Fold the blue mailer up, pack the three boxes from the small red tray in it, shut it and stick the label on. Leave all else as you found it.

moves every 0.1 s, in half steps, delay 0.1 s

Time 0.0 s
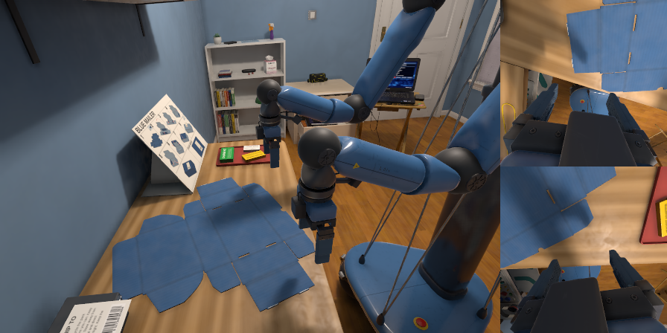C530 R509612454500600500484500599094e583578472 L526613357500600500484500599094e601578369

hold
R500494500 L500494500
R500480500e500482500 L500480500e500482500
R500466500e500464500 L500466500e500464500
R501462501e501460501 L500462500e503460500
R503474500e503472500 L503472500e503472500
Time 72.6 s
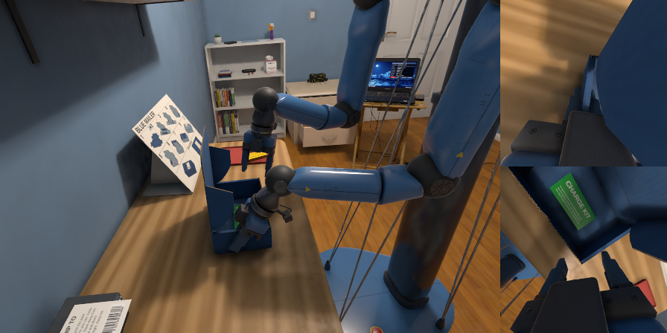C530 R497614439481598492407485535066e578582472 L478635379444582495491500600013e590581370

R492526647500556497500
R481528647500554492500
R478528646500552486500
R481526647501550483497
R488524643501542480500
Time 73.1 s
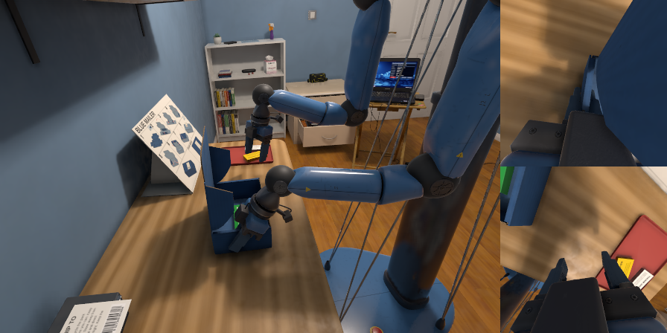C530 R495620479484599499436490576066e581582475 L478635379444582495491500600013e590581370

R496522630499534482500
R498518600499524484500
R501512568500514489500
R500504535500506494500
hold
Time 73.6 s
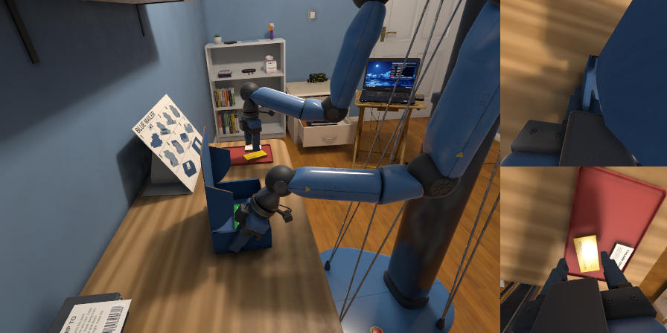C530 R493626509499600500458500591063e567580482 L478635379444582495491500600013e590581370

hold
hold
hold
hold
R508524500
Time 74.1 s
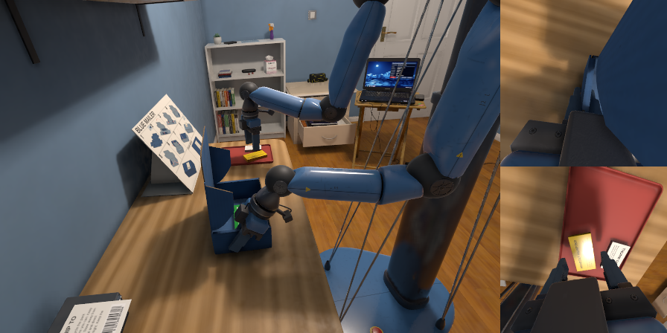C530 R493626510500600500459500591063e567580482 L478635379444582495491500600013e590581370

R514548500
R511556500
R504548502
R503528500
hold
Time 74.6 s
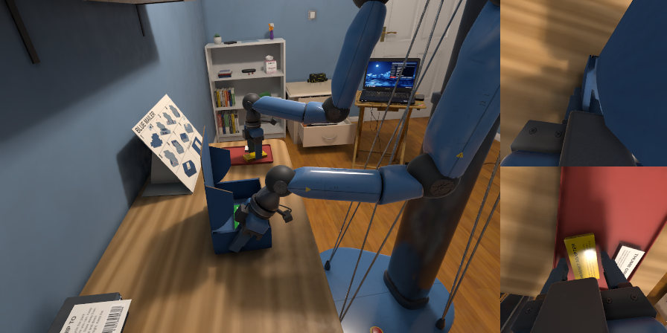C530 R495638511500600500459500591063e570580482 L478635379444582495491500600013e590581370

hold
R499498499500500500479
hold
hold
hold
hold
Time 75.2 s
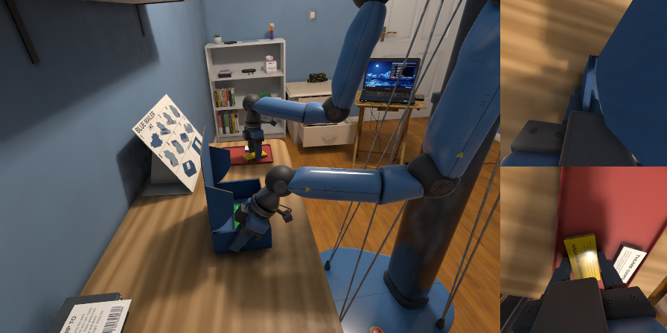C530 R495638510500600500459500591049e570580482 L478635379444582495491500600013e590581370

hold
hold
R500500500500500500492
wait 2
R500468500
R499436493501496501500
R499420458503486509500
R500422415505474514500
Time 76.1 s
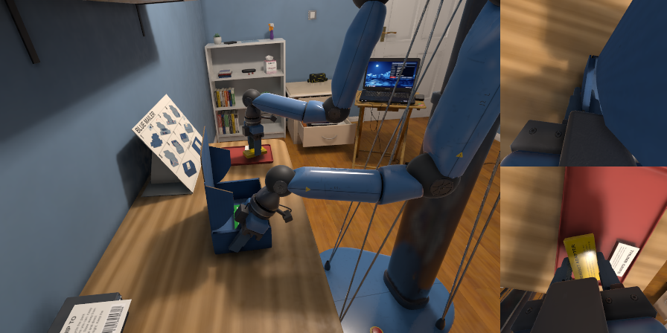C530 R495629509498600501456499590048e571581480 L478635379444582495491500600013e590581370

R498442381505464514500
R498464363502458514500
R498476354500452511500
R496478353500448508500
R496478353500446506500
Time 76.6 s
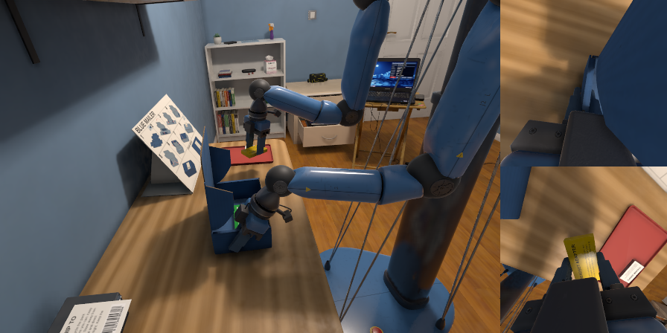C530 R495616478486599501430489571048e580582475 L478635379444582495491500600013e590581370

R494478353499444501500
R487480351500444497500
R478488354503446494500
R471506358503448492500
R464526364505452487500
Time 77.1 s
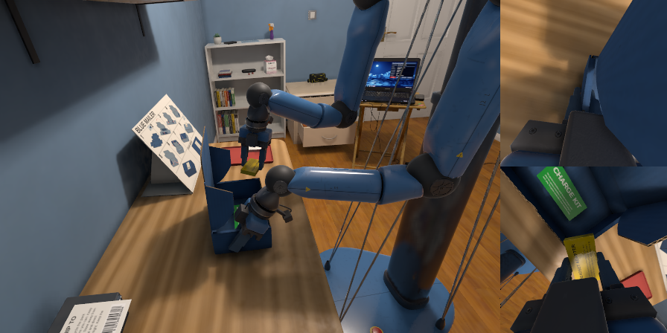C530 R492611439486599496405488528048e570580469 L478635379444582495491500600013e590581370

R463550378507460488500
R470566397507466488500
R481568436505476490500
R492562471503486494500
R497552491
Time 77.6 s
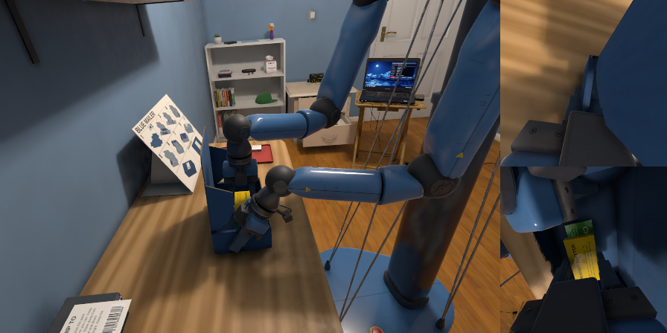C530 R484625410499600500400499493048e552573453 L478635379444582495491500600013e590581370

R499538499500498500515
R500520500
hold
hold
hold
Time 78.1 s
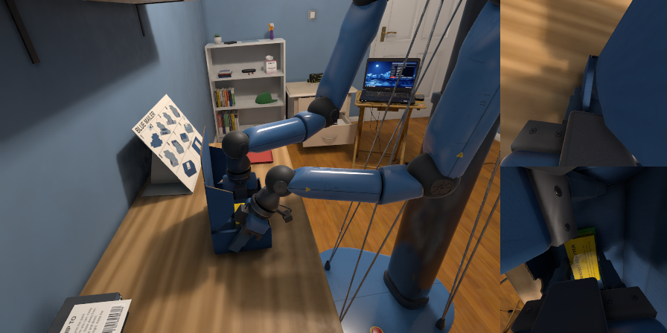C530 R484633409500600500401500490059e551572452 L478635379444582495491500600013e590581370

hold
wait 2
R500468500500502500500
R503434503499504501500
R516416526496516504500
R534414553496530507500
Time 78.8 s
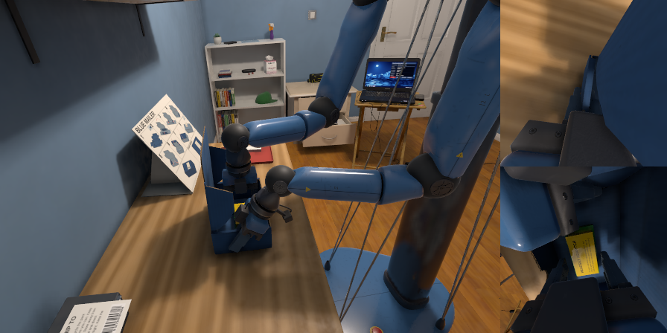C530 R485626409499600500400499491063e552572453 L478635379444582495491500600013e590581370

R548442589494540508500
R553476621493548507500
R545498636494556505500
R532506643497560506497
R518514645498564504500
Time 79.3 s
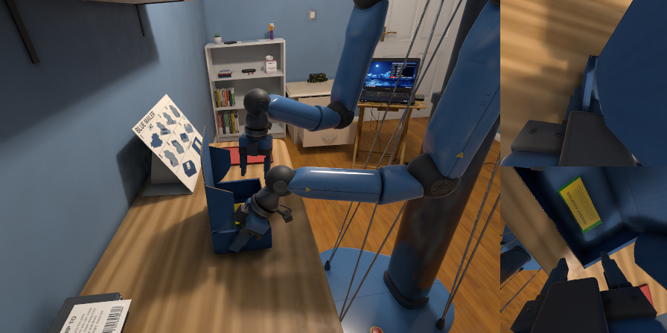C530 R496614435491599495405493531063e570580468 L478635379444582495491500600013e590581370

R506518647497566503500
R498522647499568501500
R494524648500568497500
R489524647499566496500
R487522647500564494500
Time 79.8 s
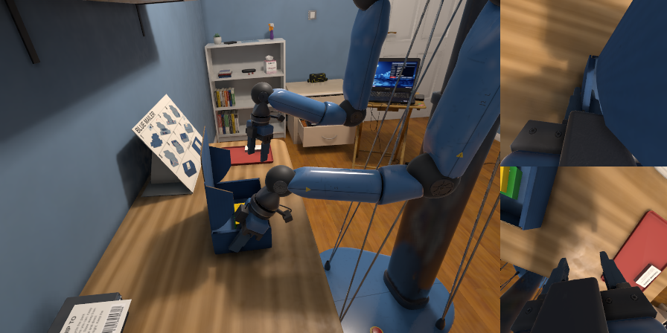C530 R497619479488599499446494584060e580582476 L478635379444582495491500600013e590581370

R485522648500562492500
R484520647499556490500
R485518640499548490500
R487516627497540491500
R490512600499528493500
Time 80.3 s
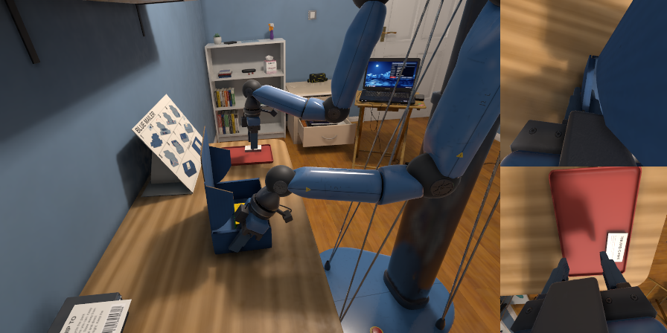C530 R492625517497600500493499600060e564579486 L478635379444582495491500600013e590581370

R493508569500516494500
R497504535501508499500
hold
hold
hold
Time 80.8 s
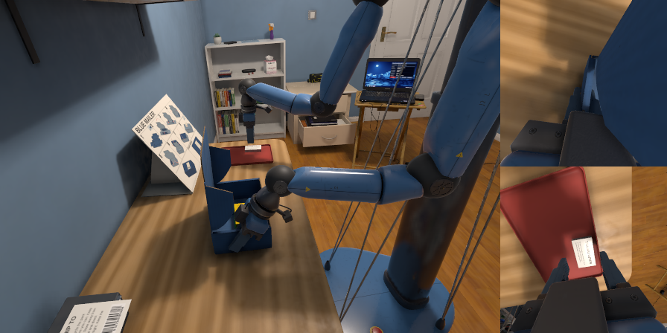C530 R491626530500600500504500600060e560577490 L478635379444582495491500600013e590581370

R504524502
R510546505500502500500
R508552503
R504546502
R501526501
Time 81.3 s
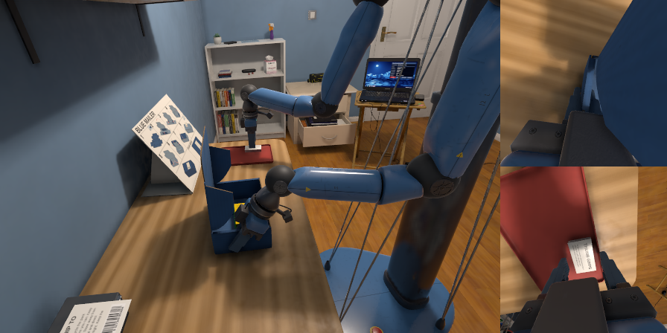C530 R493634530500600500505500600060e561578490 L478635379444582495491500600013e590581370

R500506500
R499502499500500500478
hold
hold
hold
hold
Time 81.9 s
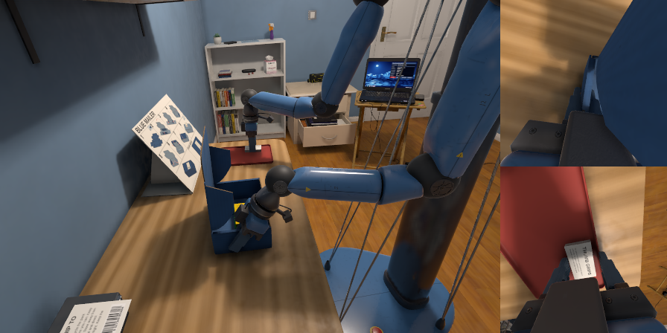C530 R493637530500600500505500600050e562578490 L478635379444582495491500600013e590581370

hold
hold
R500502500500500500493
hold
R500502500500500500504
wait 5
R499470499
R499438490501496501500
R496426452503482506500
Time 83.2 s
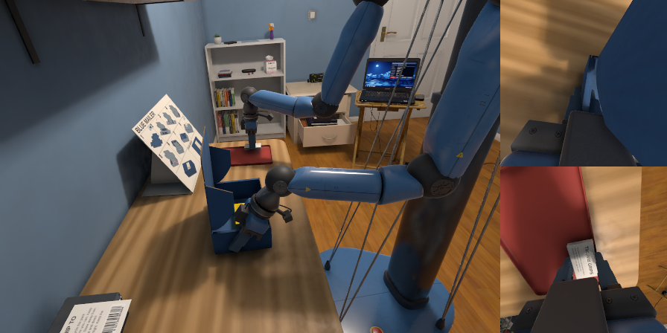C530 R492633530499600501505499600044e562578489 L478635379444582495491500600013e590581370

R493434408504468507500
R494454377504458507500
R495472360503450509500
R498476354503444509500
R504474354501440507500
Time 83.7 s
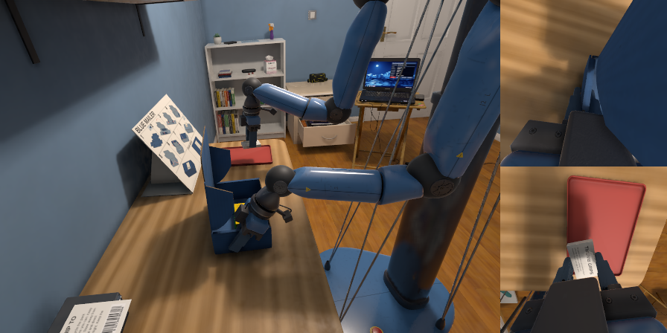C530 R491619501491600503469494595044e570581480 L478635379444582495491500600013e590581370

R508474353501436504500
R511474353501434501500
R512480352500432500500
R512488352501432499500
R504494352502434496500
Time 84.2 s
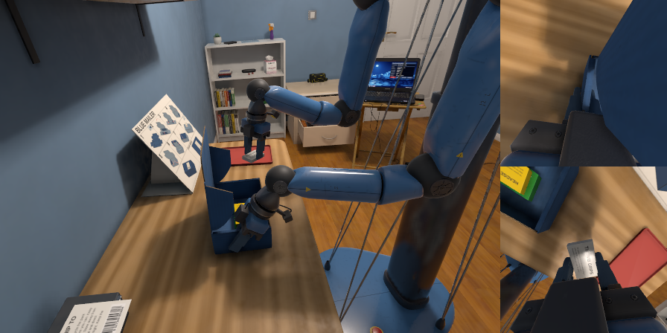C530 R494613461488599499421491560044e576581474 L478635379444582495491500600013e590581370

R492500351502436493500
R480504352502440493500
R467510359503444492500
R458524370505452490500
R456538385504460493500
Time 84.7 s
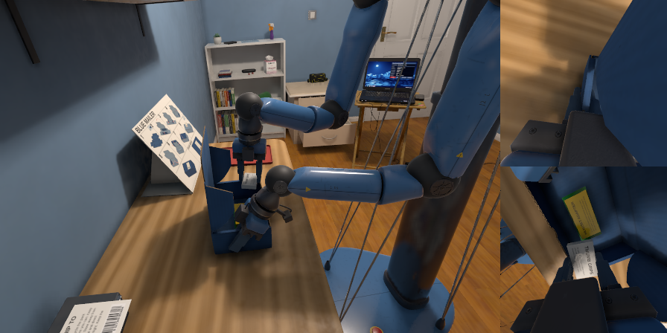C530 R490615422496600498400496508044e562578463 L478635379443582495491500600013e590581370

R469548425503472494500
R484554466502484496500
R495550489
R499538499499498501515
R500520500
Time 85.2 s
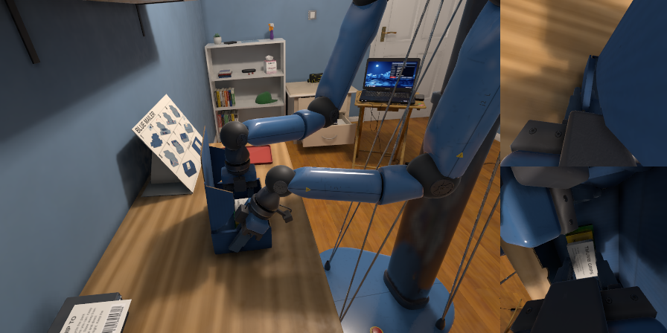C530 R484628409500600500400500491044e551572452 L478635379444582495491500600013e590581370

hold
hold
R500500500
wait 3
R500498500
R500494500e499492499 Le501494499
